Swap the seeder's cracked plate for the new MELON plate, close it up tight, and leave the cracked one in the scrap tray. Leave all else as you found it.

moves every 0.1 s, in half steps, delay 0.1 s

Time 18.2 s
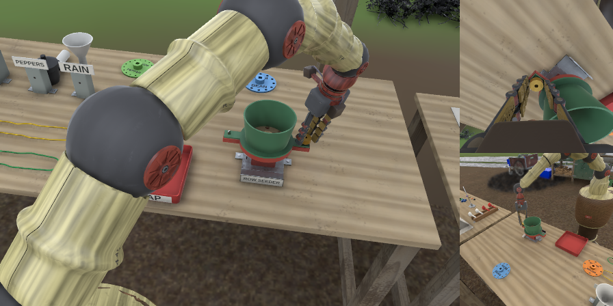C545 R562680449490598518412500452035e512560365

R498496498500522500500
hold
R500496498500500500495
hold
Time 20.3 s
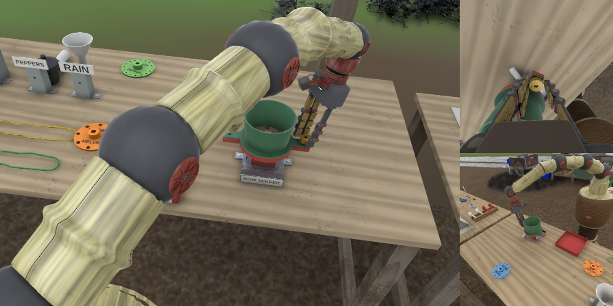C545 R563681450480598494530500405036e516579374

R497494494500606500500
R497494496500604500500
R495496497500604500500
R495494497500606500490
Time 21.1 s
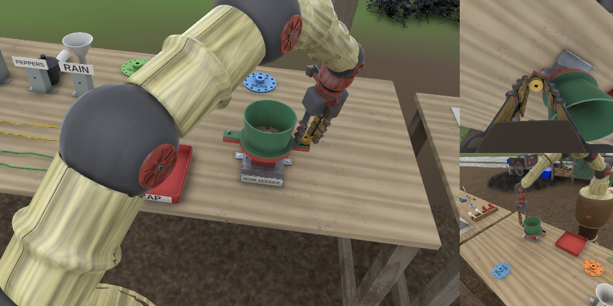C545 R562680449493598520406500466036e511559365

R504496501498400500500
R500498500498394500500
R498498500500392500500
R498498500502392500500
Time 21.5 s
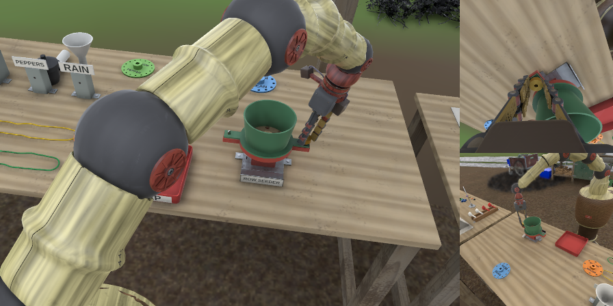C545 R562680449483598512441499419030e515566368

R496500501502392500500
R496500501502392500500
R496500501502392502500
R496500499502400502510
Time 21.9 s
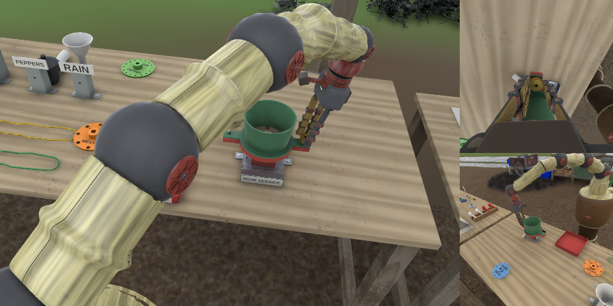C545 R563680450480598496516499401030e516577374

R496498499500440502506
R495498497500490500500
R495500495502544500500
R497498494502584500500
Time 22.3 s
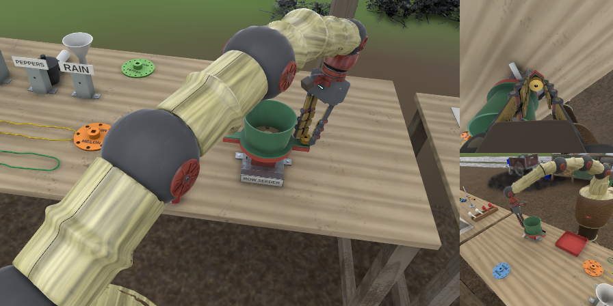C545 R563680450483598488557500418032e515582377

R499494494502602500500
R497492494502606500500
R497494494500606500500
R497494496500606500500
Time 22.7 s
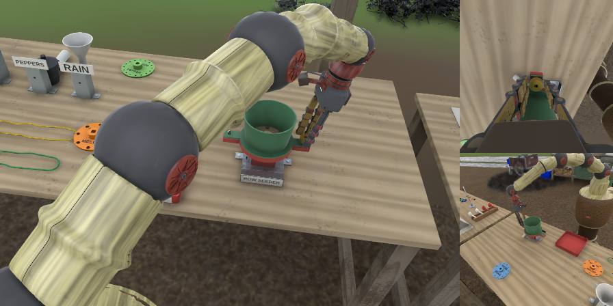C545 R563680450479598502491500400036e516573371

R495496497500604498500
R495494497500604498490
R495494497500606500500
R495496497502592500500
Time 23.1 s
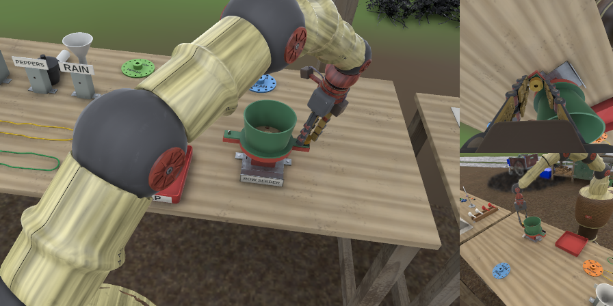C545 R562680449487598515424500435036e513563366

R498496498500518500500
R500496498500438500500
R500496498500398500500
R500498498500390500500
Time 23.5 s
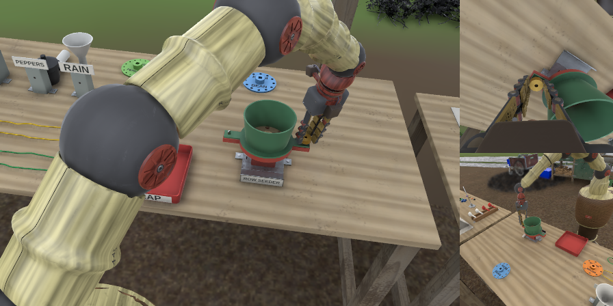C545 R562680449489598518414500449030e512561365

R500498498500390500500
R498498498502390500500
R498498498502390500500
R498498498502390500500
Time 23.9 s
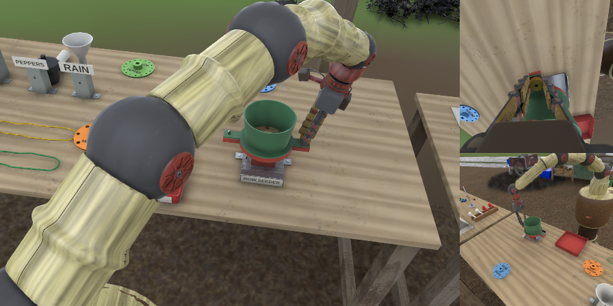C545 R562680450480598505476499403030e516572370

R498498498502390500500
R498498498502398500510
R498498498500438500506
R497498496500482500500
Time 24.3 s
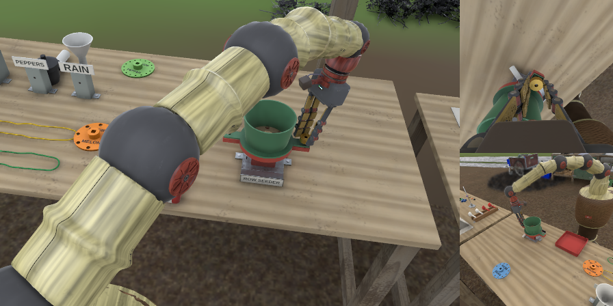C545 R562680450482598489551500414029e515581376

R499498496
hold
hold
hold
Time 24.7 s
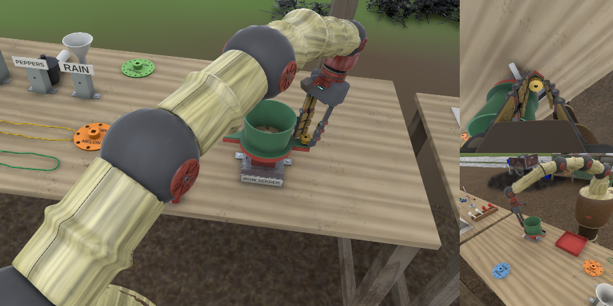C545 R563680450483598488558500418036e515582377

R495494497
hold
hold
hold
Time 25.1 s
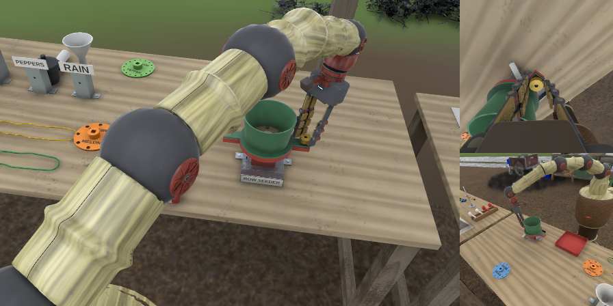C545 R562680450483598488558500418036e515582377

R497496496502544500500
R497496494502588500500
R499494492500604500500
R497494494500604500500
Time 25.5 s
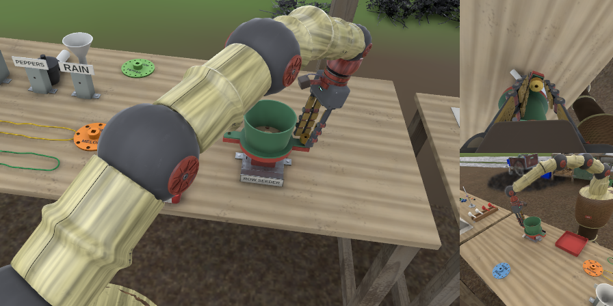C545 R563680450480598496520500402036e516578374

R497494496502606500500
R497494496502606500500
R497494496500604498500
R495496497500604498491
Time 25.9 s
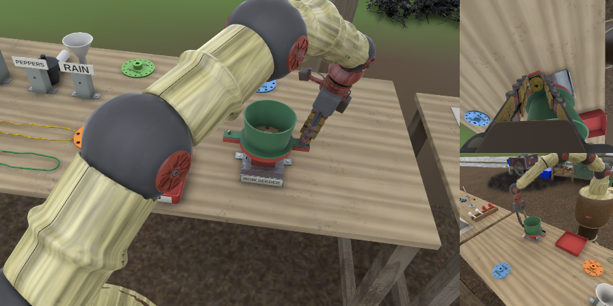C545 R563680450483598512445500416036e515568368

R495496497500606500500
R495496497500592500500
R498494498500518500500
R498496498500438500500
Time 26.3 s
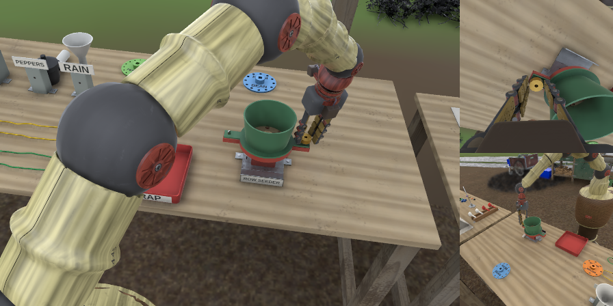C545 R562680449493598519405500468035e511559365

R502496500500400500500
R498498500500392500500
R498498500500390500500
R496498501500390500496
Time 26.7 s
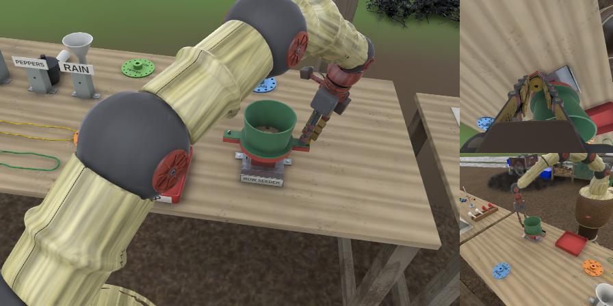C545 R563680449483598510449500414030e514566367

R494498501500392502500
R492498501502392502500
R492498499502392502500
R491498497500400502510
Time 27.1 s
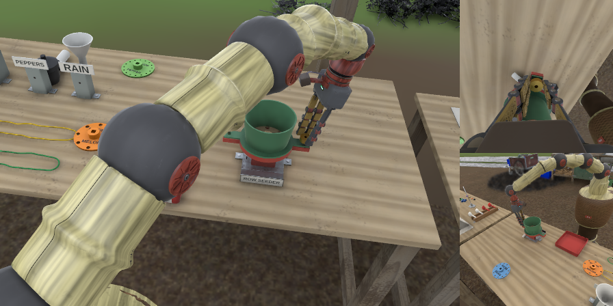C545 R563680450481598495526500403030e516577373

R491498495500438502506
R493498495500488502500
R493498493500544502500
R495498493502586502500
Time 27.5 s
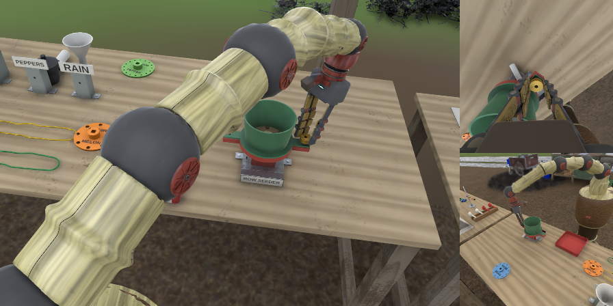C545 R563680451483598489554500416030e515581377

R497496492502604500500
R499494494500606500500
R497496496500604500500
R497496496500604500500
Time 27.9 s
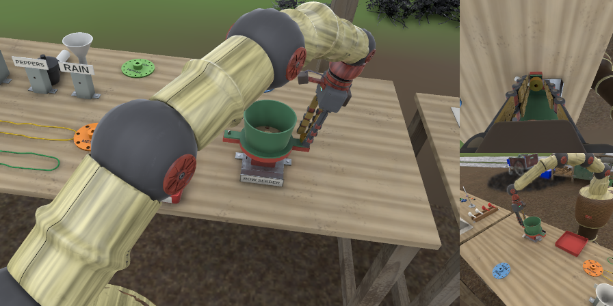C545 R563680450480598504481500402036e516573371

R495494495500606500500
R495494495500606498491
R495494497500604498500
R496496499502590500500
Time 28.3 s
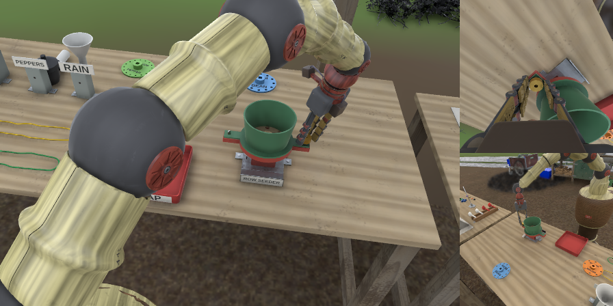C545 R562680449487598515423500436036e513563366

R498496498502518500500
R500496498500440500500
R500496500498400500500
R500496500500392500500
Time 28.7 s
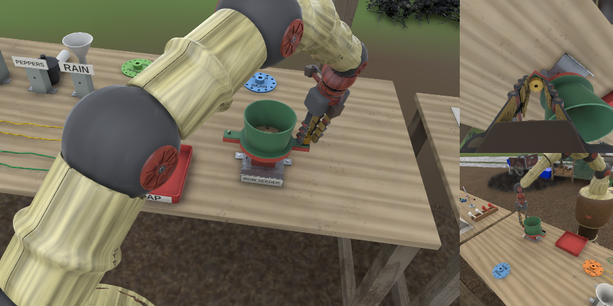C545 R562680449488598516419500441031e512561365

R498496500502390500495
R496496501502390500500
R496498501502390500500
R494498501502392500500
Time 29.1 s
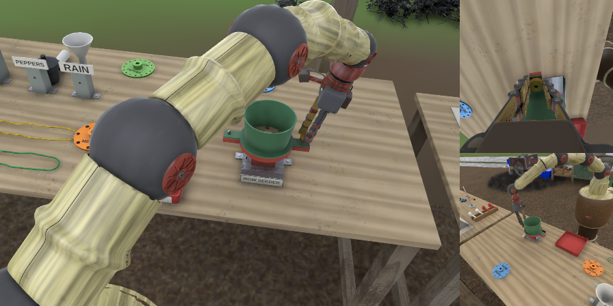C545 R563680450480598502486500401030e516571370

R494498499502392500500
R494498499500398502510
R493498497500438502506
R493498495500490502500
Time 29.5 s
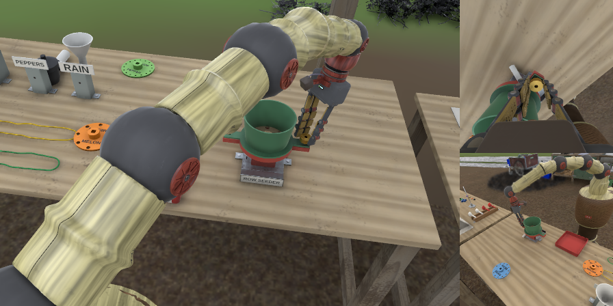C545 R563680451483598488556500417030e515581376

R495498495500544500500
R497496494502584500500
R499494494502602500500
R499494494502606500500
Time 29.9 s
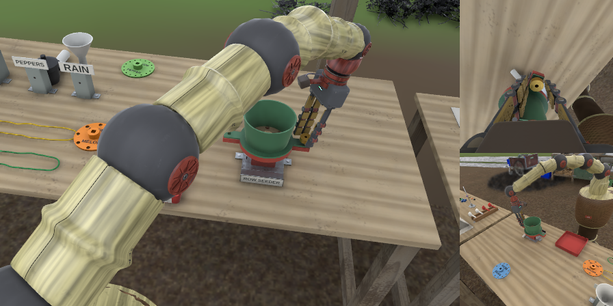C545 R562680450480598496521500402036e516578374

R497494494500606500500
R497494496500604500500
R495496497500604500500
R495496497502606500490
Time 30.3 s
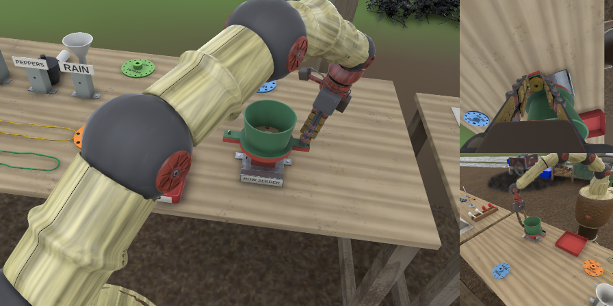C545 R563680450483598511446500416036e515568368

R495494497500606498500
R495494497500598498500
R495494497500562500500
R498496498
